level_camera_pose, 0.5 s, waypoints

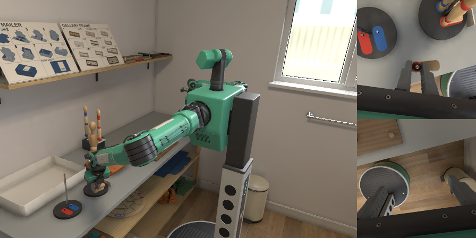R 129 647 1993, 0 100 0, 49 0 87, 110. L -370 807 1153, -21 94 26, 78 0 63, 16. Base. Camera 927, 2 34 94, 100 -6 0
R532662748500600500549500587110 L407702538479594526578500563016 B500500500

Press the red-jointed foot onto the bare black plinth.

L382712520496594534599500510000
